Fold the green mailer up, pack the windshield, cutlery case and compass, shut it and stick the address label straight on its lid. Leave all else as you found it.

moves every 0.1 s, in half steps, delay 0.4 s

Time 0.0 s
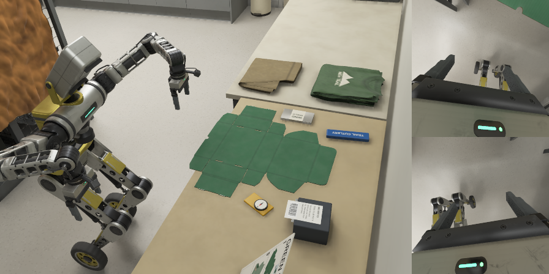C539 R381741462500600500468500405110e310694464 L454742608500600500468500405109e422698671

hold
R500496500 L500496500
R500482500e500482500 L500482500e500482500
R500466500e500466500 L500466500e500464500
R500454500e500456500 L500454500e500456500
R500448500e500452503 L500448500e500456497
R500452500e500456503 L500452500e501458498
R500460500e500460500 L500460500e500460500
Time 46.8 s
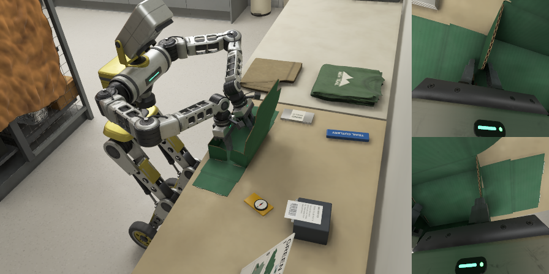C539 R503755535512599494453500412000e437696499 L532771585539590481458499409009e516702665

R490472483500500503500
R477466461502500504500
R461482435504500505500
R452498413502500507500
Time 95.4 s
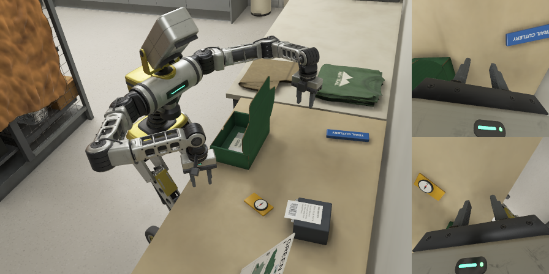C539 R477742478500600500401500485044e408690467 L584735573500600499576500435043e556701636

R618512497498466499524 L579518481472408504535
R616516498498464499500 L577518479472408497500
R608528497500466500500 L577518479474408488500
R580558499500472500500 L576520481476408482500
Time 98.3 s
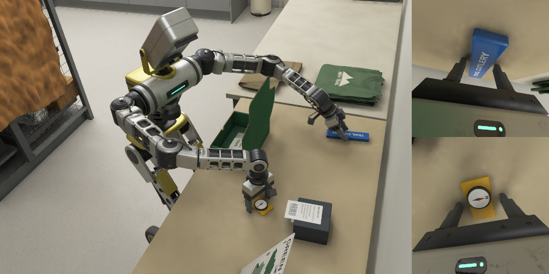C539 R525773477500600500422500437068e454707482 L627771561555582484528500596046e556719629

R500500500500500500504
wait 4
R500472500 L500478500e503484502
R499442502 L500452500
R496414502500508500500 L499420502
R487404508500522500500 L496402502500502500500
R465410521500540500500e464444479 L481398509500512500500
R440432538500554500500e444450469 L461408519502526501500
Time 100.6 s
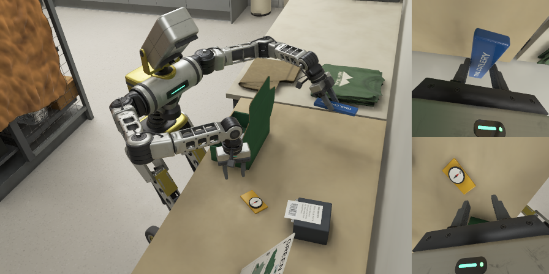C539 R505747490500600500401500489049e435691473 L613737569547582467556500583044e553706649

R572520459498460499540 L423454541500508500500
R551552470498460499500 L415450545500534500500
R523580485498464499500 L413450545502560501500
R506580495498476499500 L413448545500574503500
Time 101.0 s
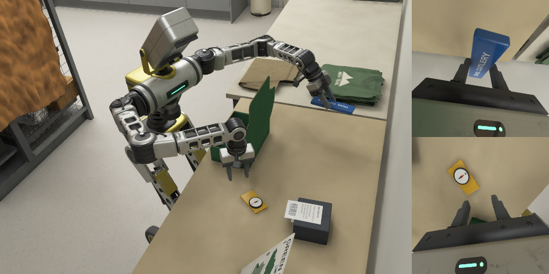C539 R510747487500600500402500481049e439691474 L609735571547582468556500583044e552705652

R501560498 L413448545499576502500
R500532500 L413448545500576500500
L413448545500576500500
L413448545499578502500
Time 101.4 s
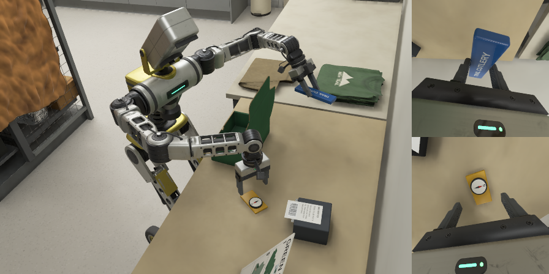C539 R521759481500600500412500452089e449700479 L589724581536582455578500562044e541701670

L413448545499578502500
L414448544500578500500
L413452541500572500500
L410476521499546502500
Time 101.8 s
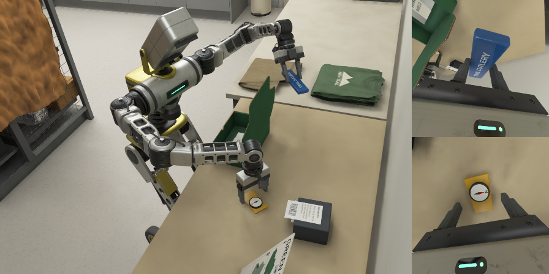C539 R521765481500600500413500451089e449702479 L570713591506582443599500511044e533700678

L409504496499518502500
L424536465e487504515
L445560443
L455572433
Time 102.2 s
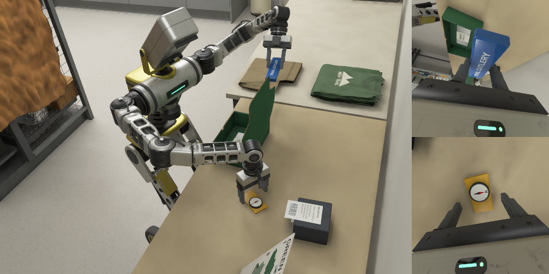C539 R521765481500600500413500451089e449702479 L551703600477582448592500460044e532699679

L453574431
L455572430
L456574431
L456574431
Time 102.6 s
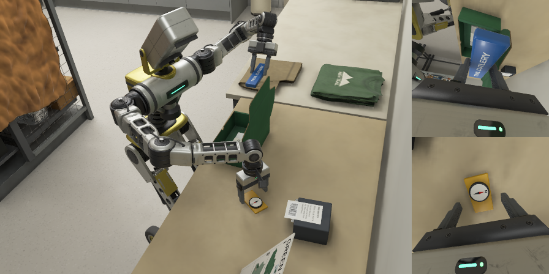C539 R521765481500600500413500451089e449702479 L536712591475582449590500456044e530700680

L456574431
L458576432
L460580436
L469590450
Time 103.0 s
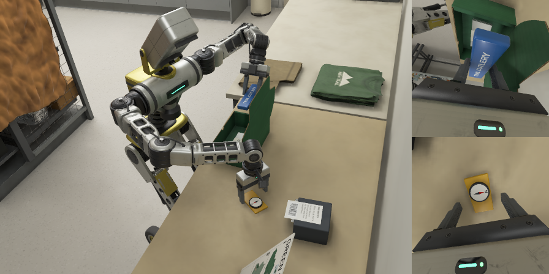C539 R521765481500600500413500451089e449702479 L526728577475582449590500456044e538701673

L482598467
L493594482e509528481
L499582494e503518490
L503560500
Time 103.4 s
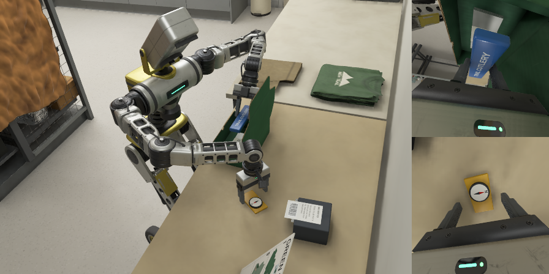C539 R521765481500600500413500451089e449702479 L518743564475582449590500456044e546705663

L503540500501500498510
L500520500
L500506500
hold
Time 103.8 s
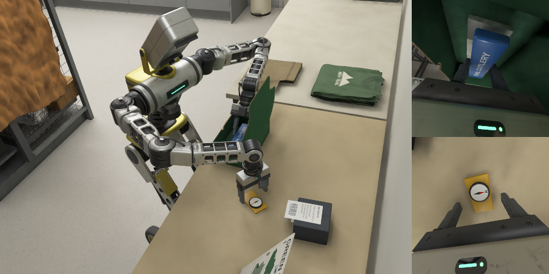C539 R521765481500600500413500451089e449702479 L515764560474582448590500456044e548712657

hold
hold
R500522500
R500540500502502501500
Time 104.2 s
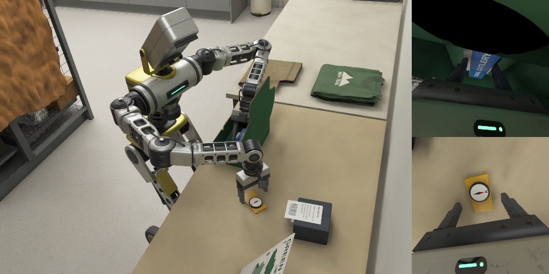C539 R521765481500600500413500451089e449702479 L516767560475582449590500456054e548713657

R500540500
R500526500
R500514500
hold
hold
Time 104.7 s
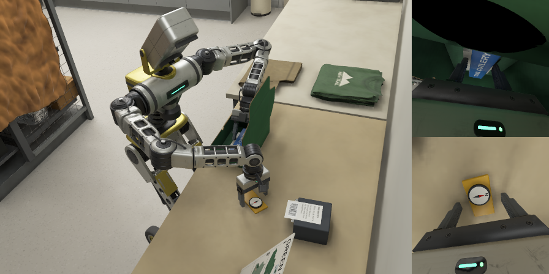C539 R521771481500600500412500452089e450705479 L516767560475582449590500456054e548713657

R500500500500500500461
hold
hold
hold
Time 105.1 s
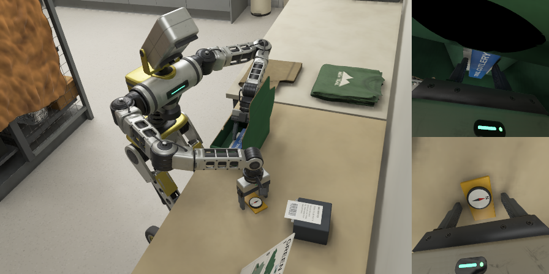C539 R521773481500600500412500452089e450706480 L516767560475582449590500456054e548713657

hold
R500500500500500500493
R500500500500500500504
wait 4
R500474500 L500490500
R500446500 L500476503
R500420500 L501464506504500498500
R496406502 L500460510512500494500
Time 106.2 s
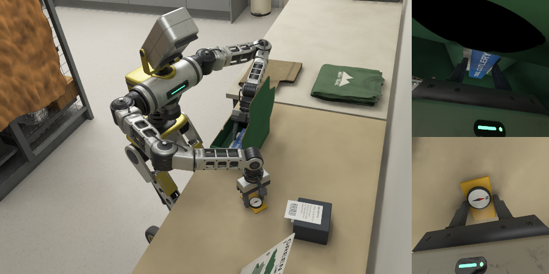C539 R521773481500600500412500452055e450706480 L516767560475582449590500456054e548713657

R482404504 L496460512523500489500
R462412507 L494462518533500485490
R441430514e446458476 L495462521537500483500
R421446519e430464471 L494462522539500481500
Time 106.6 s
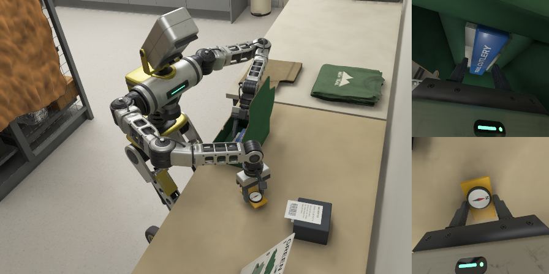C539 R521760481500600500412500452055e449699479 L516762561476583450590500456054e549711656

R412458522 L492462524537500480500
R410466521 L492464524536502482500
R424474519 L495472521531502485500
R443482513 L497480515525500489500
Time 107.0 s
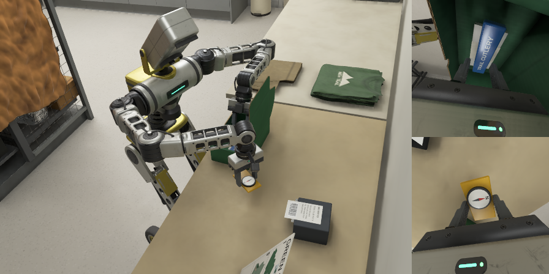C539 R511743483500600500412500452055e437690474 L515753565486595472590500456044e555707642

R470492508 L500490507
R490498503 L500496503504500498500
hold
hold
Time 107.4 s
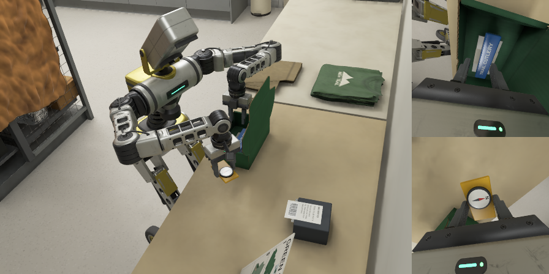C539 R494736487500600500412500452055e423687470 L513746569498600496590500456044e558702627

B499500501
B492500510
B478499525
R499498504 B463499542
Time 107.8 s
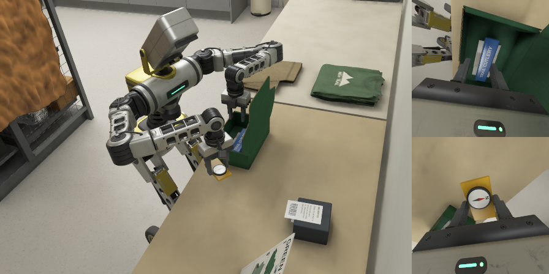C539 R491735488500600500412500452055e422687469 L513745570500600500590500456044e558701626

B452498555
R500498503498498499500 B445497563
B444497564
B449497559
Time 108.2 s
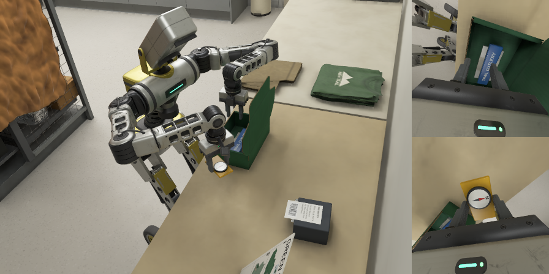C539 R492736494499600501415500447055e423687472 L510745577500600500592500460044e553701632

L500500500 B459498548
B472499534
B487499516
R500502497502502501500 L502502497
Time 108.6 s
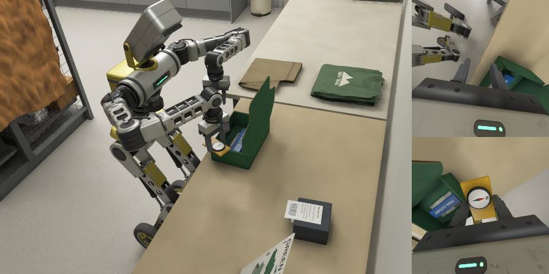C539 R490735524500600500428500430055e427687488 L490745609500600500598500480044e519701674

R501502496
L501500498
hold
hold
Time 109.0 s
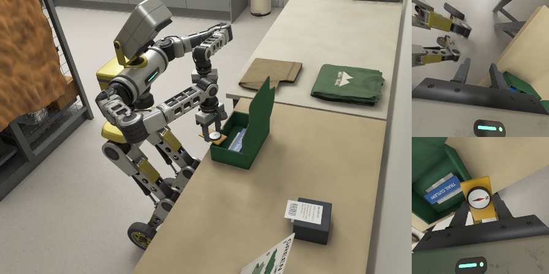C539 R488735533500600500433500426055e428687493 L482745618500600499599500487044e507701685

hold
R510504510
R521508523500504500500
R531514535500528500500
R540518544500554500500
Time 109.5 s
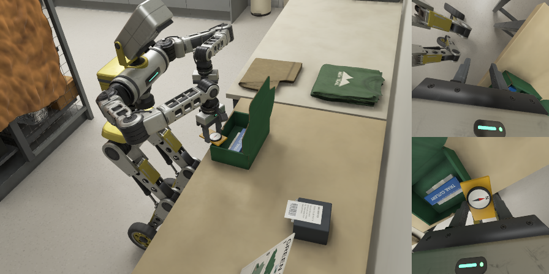C539 R488735532500600500432500427055e428687493 L483745617500600500599500486044e508701684

R545520547498572499500
R546520549498582499500
R546520549501586498500
R545520547501588498500
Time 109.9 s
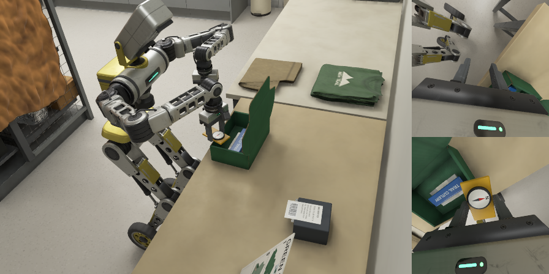C539 R493738537499600500422500437055e435687498 L483745617500600500599500486044e508701684

R545522547500588500500e542496548
R545524547500582500500
R540530544500556497500
R533542536500528497500
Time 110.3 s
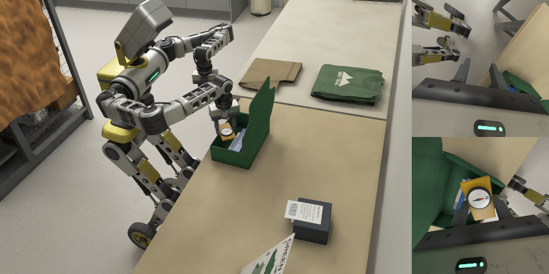C539 R502741547500600500401500485055e443688505 L483745617500600500599500486044e508701684

R524554525500510500500
R515562516
R507558508
R502548501
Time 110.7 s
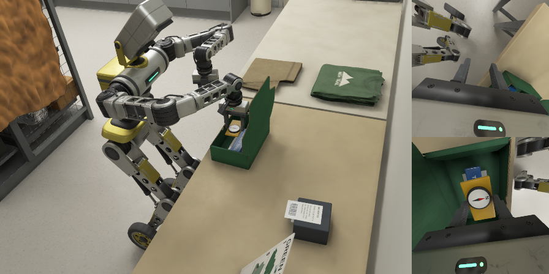C539 R512748558500600500409500542055e454690517 L483745617500600500599500486044e508701684

R498536499
R500524500501500498510
R500512500
R500504500500500500500
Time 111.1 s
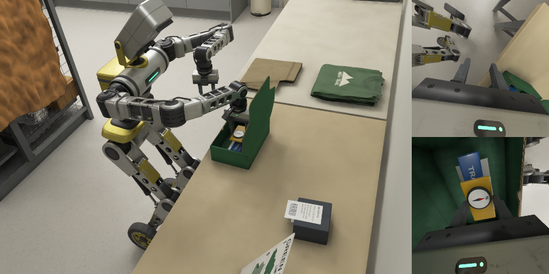C539 R515761561500600500410500544055e457696520 L483745617500600500599500486044e508701684

R500500500
hold
hold
hold
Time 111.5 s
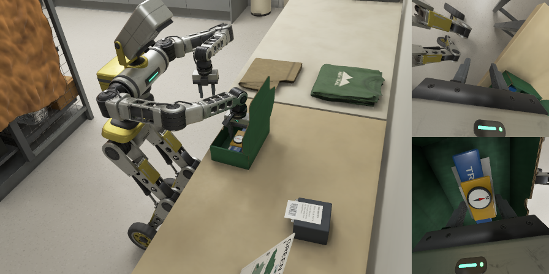C539 R515765561500600500410500544065e457698520 L483745617500600500599500486044e508701684

hold
hold
R501498498
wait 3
R498474499 L502474507
R498442496 L508444513
